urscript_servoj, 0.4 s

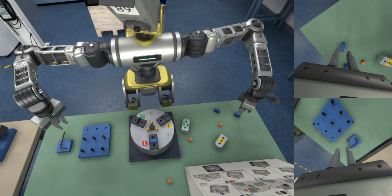R joints 79 98 -71 126 -84 96 -30, 289 -401 182, 0 0 -100, 86 -52 0, 20. L joints 93 109 -109 121 -99 77 -118, 248 464 60, 0 0 -100, 75 -66 0, 24. Torso joints 395. Base. Camera 610 -21 757, -59 0 -81, 9 99 -6
servoj([1.3802, 1.7102, -1.2369, 2.1977, -1.4626, 1.6772, -0.5310]) # right
rq_move(209) # right
servoj([1.6186, 1.8989, -1.8964, 2.1147, -1.7313, 1.3423, -2.0510]) # left
rq_move(199) # left
set_torso([0.395])
set_base([0.000, 0.000, 0.0000])

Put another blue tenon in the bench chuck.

servoj([1.5994, 1.8868, -1.9238, 2.0993, -1.7476, 1.2976, -2.0502]) # left
set_base([0.000, 0.000, -0.0002])
